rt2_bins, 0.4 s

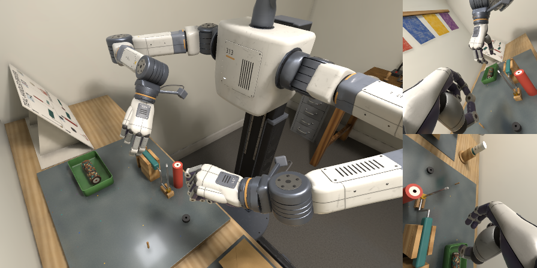R 514 -36 196, 28 -29 -91, 53 84 -10, 41, tips 15 19 124, 24 75 125, 6 75 125, -10 40 66, -22 39 60. L 487 217 208, 22 -47 -86, -36 78 -52, 5, tips 18 -33 107, 18 -61 107, 6 -45 63, -10 -43 56, -22 -42 51. Base. Camera 705 472 647, -52 -59 -62, -77 64 4

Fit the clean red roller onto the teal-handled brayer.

0 101 151 131 140 139 183 146 128 128 128 128 128 128 128 128 128 128 128 128 128 128 128 128 128 128 128 128 128 255 128 128 128 128 128 128 128 128 128 128 128 128 128 128 128 128 128 128
